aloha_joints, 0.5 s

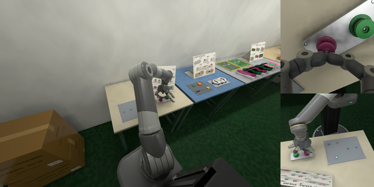R joints 13 50 -48 92 24 67 42, 478 -428 53, 0 0 -100, -70 -71 0, 0, tips 0 -12 158, 30 124 157, 0 8 161, -30 122 159. Torso joints 724. Camera 10 114 777, 62 -37 -70, -52 -86 0
[0.230, 0.874, -0.831, 1.606, 0.416, 1.173, 0.734, 0.00, 0.000, -0.012, 0.158, 0.030, 0.124, 0.157, 0.000, 0.008, 0.161, -0.030, 0.122, 0.159, 0.724]

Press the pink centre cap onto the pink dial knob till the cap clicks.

[0.240, 0.897, -0.817, 1.603, 0.439, 1.151, 0.734, 0.00, 0.000, -0.011, 0.157, 0.030, 0.117, 0.163, 0.000, 0.002, 0.158, -0.030, 0.118, 0.163, 0.724]
